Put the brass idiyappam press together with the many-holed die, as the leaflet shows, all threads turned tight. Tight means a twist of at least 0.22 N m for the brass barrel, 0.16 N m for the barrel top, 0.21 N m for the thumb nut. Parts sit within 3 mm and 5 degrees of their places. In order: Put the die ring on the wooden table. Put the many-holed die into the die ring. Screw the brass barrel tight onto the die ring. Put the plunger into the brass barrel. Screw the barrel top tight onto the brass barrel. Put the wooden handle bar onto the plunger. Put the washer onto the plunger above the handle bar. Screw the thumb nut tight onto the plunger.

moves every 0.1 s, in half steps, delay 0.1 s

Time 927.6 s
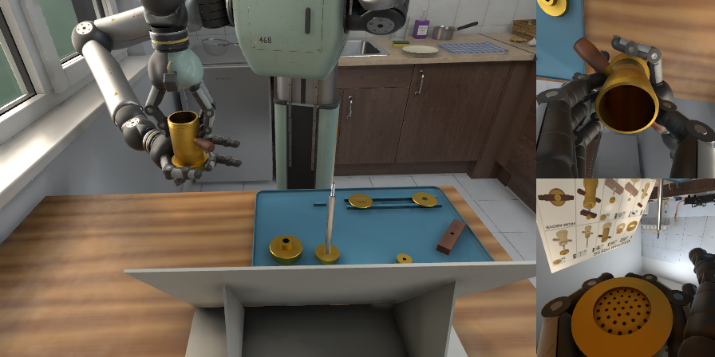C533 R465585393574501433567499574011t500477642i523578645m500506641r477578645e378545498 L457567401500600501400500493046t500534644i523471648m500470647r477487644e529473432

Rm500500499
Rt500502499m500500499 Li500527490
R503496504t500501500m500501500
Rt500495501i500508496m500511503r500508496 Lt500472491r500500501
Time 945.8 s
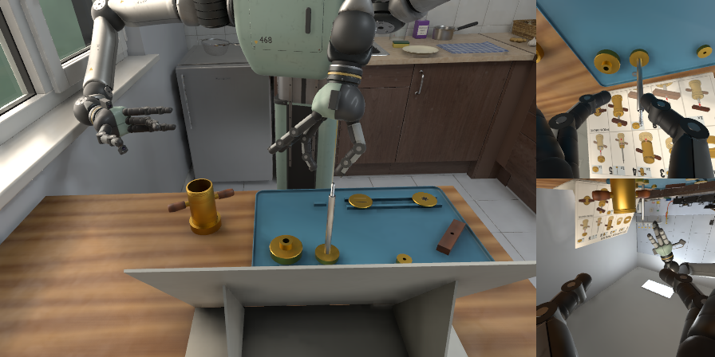C533 R419585432576500436564500576080t500450645i523602629m500548647r477602629e374535544 L525584387483592463591500459034t500527645i523398629m500475647r477397629e608497414

L508522479
L503508490498498499500
hold
hold
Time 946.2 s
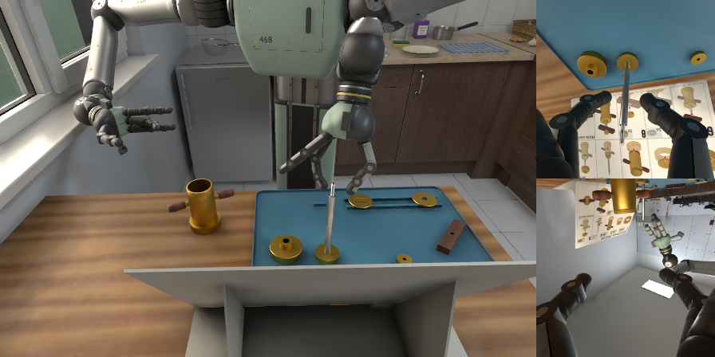C533 R419585432576500436564500576080t500450645i523602629m500548647r477602629e374535544 L528589383485591462593500463032t500526645i523397629m500476647r477397629e609500413

hold
L502498501
hold
hold
hold
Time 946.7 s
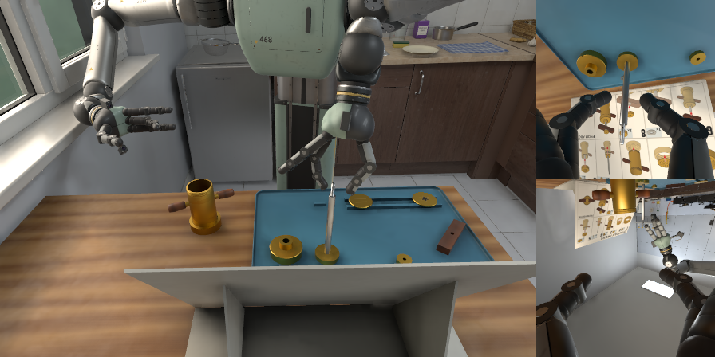C533 R419585432576500436564500576080t500450645i523602629m500548647r477602629e374535544 L528589383485591462593500463032t500526645i523397629m500476647r477397629e609500413

L501498503
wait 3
L495508482
L488516465
L485520457
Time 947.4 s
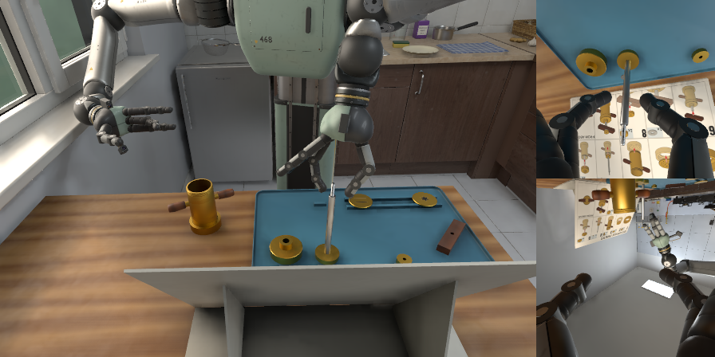C533 R419585432576500436564500576080t500450645i523602629m500548647r477602629e374535544 L527590380485591462593500463032t500526645i523397629m500476647r477397629e608501413

L486520460
L490514471
L495506482
L499502493
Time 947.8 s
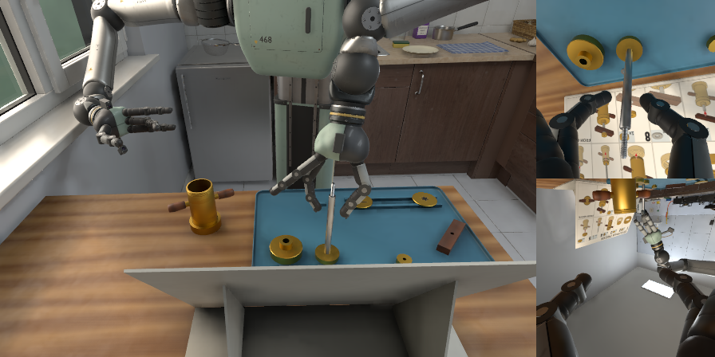C533 R419585432576500436564500576080t500450645i523602629m500548647r477602629e374535544 L524594372485592463593500463032t500526645i523397629m500476647r477397629e604503410

L501500498
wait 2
Lt500498500m500503500
Lt500495500m500506500
hold
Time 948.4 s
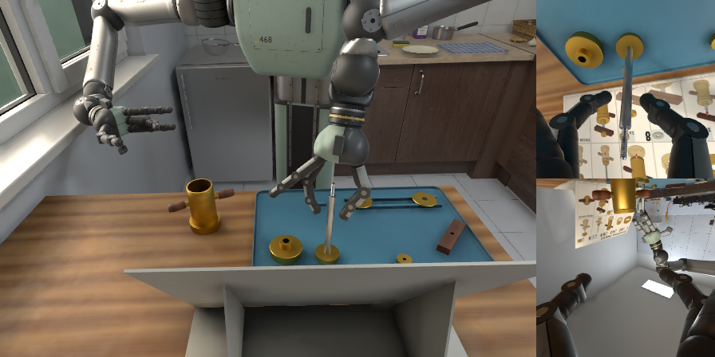C533 R419585432576500436564500576080t500450645i523602629m500548647r477602629e374535544 L524595372485591462593500463032t500526645i523397629m500476647r477397629e604504409

Lt500495500m500506500
Lt500495500m500506500
Lt500495500m500506500
Lt500495500m500506500
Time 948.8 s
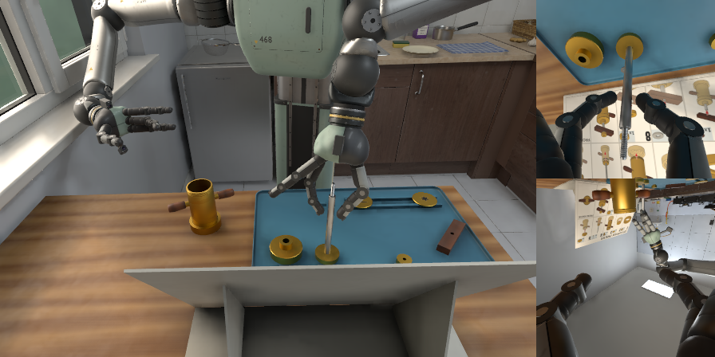C533 R419585432576500436564500576080t500450645i523602629m500548647r477602629e374535544 L524595372485591462593500463020t500520645i523397629m500483647r477397629e604504409

Lt500495500m500506500
Lt500495500m500506499
Lt500495500m500506499
Lt500497499m500507497
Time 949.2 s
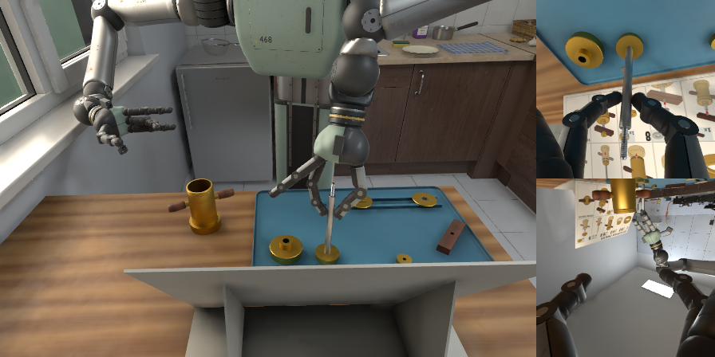C533 R419585432576500436564500576080t500450645i523602629m500548647r477602629e374535544 L524595372485591462593500463009t500515645i523397629m500489647r477397629e604504409

Lt500489495i500505504m500518491r500503502
Lt500482490i500506505m500529483r500506505
Lt500480490i500506505m500531482r500507505
Li500506505r500506505
Li500506505r500506505
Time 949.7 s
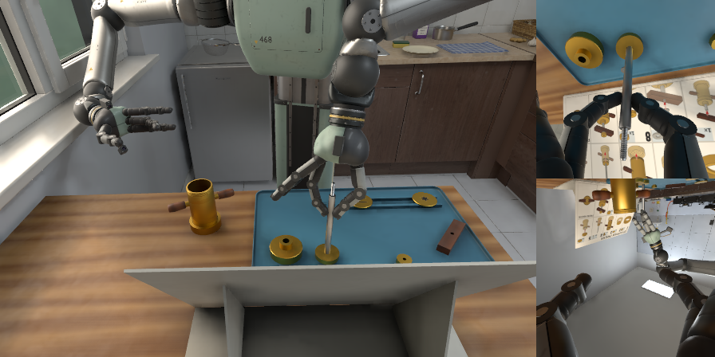C533 R419585432576500436564500576080t500450645i523602629m500548647r477602629e374535544 L524595372485591462593500463005t500513644i523403634m500491646r477403634e604504409

Li500507505r500507505
Lt500483492i500507504m500527485
Lt500489495i500507504m500518491r500507504
L501496503t500492497i500507504m500514494r500507504
L501488503i500507504r500507504
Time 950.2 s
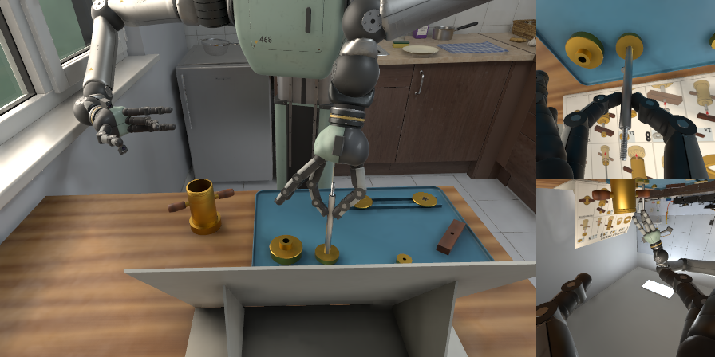C533 R419585432576500436564500576080t500450645i523602629m500548647r477602629e374535544 L524595372485591462593500463005t500513644i523412640m500491646r477411640e604504409

L502482501i500507504r500507504
L504486502
L504490502t500490496i500503501m500516493
Lt500488495m500519491e497492501
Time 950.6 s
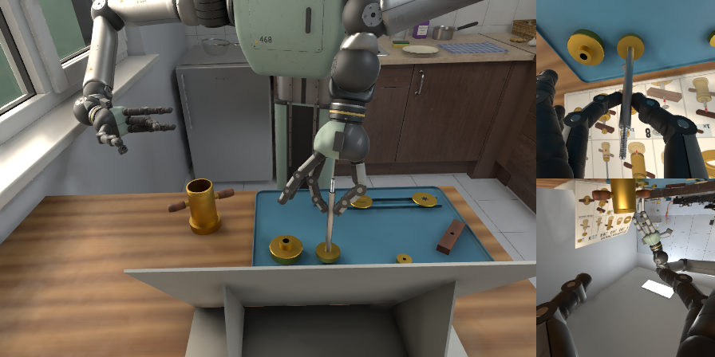C533 R419585432576500436564500576080t500450645i523602629m500548647r477602629e374535544 L524593372485591462593500463006t500514645i523419644m500490647r477419644e604503410

Lt500486494i500502500m500522489r500501500
L501498503t500484492m500525486
L500494504t500481490i500501501m500529483r500501500
L493476505500504500500t500480490m500530482r500502501
